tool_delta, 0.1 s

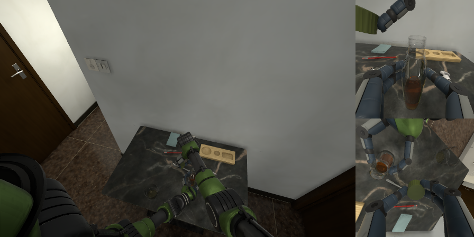R 29 869 447, -34 93 -12, -88 -36 -32, 24, tips 0 -20 144, 12 19 146, -12 22 146. L 95 956 414, 27 23 94, 96 1 -27, 36, tips 0 27 144, 12 -27 147, -12 -27 147. Base. Camera 1054, 0 72 69, 100 0 0

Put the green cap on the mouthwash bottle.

R518485476513513442485t500530485i500473488m500472488 L498499499500500500485t500467485i500528489m500528489 B500500500
